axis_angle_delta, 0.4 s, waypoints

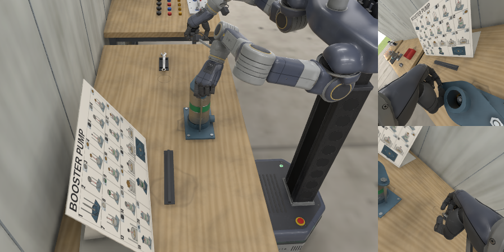R 459 -241 253, 0 0 -100, 100 9 0, 8, tips 17 31 106, 18 63 108, 6 43 74, -10 40 66, -22 39 59. L 459 59 201, 0 -1 -100, -59 -81 1, 2, tips 18 -34 106, 18 -57 107, 7 -45 62, -10 -42 56, -22 -41 51. Base. Camera 588 984 959, -6 -71 -70, -100 7 2

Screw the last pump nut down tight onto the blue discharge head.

right position: 0.0 0.0 0.0; rotation: -0.81 -0.59 0.03 0.1; gripper: 0.8; thumb: 0.0 0.0 0.0; index: 0.0 -0.1 -0.1; middle: 0.0 0.0 0.0; ring: 0.0 0.0 0.1; little: 0.1 -0.1 0.1
left position: 0.1 0.0 -0.1; rotation: 0.01 0.00 -1.00 29.0; gripper: 0.0; thumb: 0.0 -0.5 -0.2; index: 0.1 0.5 -0.2; middle: 0.0 0.0 0.0; ring: 0.0 0.0 0.0; little: 0.1 0.0 0.0
base: 0.0 0.0 0.0
